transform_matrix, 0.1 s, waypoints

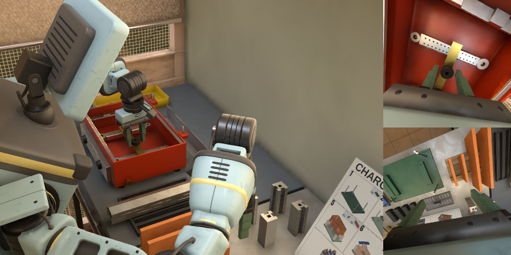R 477 -318 242, 0 0 -100, 0 100 0, 110. L 427 284 79, 0 0 -100, -97 -24 0, 41. Base. Camera 107 -1007 943, 32 79 -53, 93 -37 0
right matrix: -1.000 0.000 0.001 0.477 0.000 1.000 0.000 -0.318 -0.001 0.000 -1.000 0.242; gripper: 0.110
left matrix: 0.238 -0.971 -0.002 0.427 -0.971 -0.238 -0.001 0.284 0.000 0.002 -1.000 0.079; gripper: 0.041
base: 0.000 0.000 0.000

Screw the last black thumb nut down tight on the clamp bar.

left matrix: 0.225 -0.974 -0.002 0.427 -0.974 -0.225 0.000 0.285 0.000 0.002 -1.000 0.078; gripper: 0.001
base: 0.001 0.000 0.000
